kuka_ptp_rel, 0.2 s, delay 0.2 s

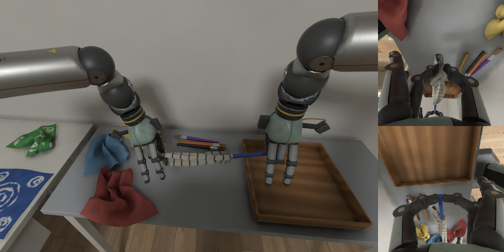R joints 133 34 -123 113 -71 29 -16, 489 -186 157, 0 0 -100, -100 0 0, 3, tips 0 -13 129, 23 78 145, 0 8 130, -23 87 141. L joints 112 45 -106 111 -64 22 -20, 503 129 110, -1 -35 -94, 100 -1 0, 0, tips 0 13 146, 23 -85 143, 0 -4 148, -23 -77 145. Torso joints 616. Base. Camera 139 8 552, 75 7 -65, 9 -100 0

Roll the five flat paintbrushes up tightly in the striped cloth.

R: PTP_REL {A1 0.33, A2 0.72, A3 -0.30, A4 0.13, A5 -0.33, A6 0.01, A7 -0.74}
R: GRIP(0.0)
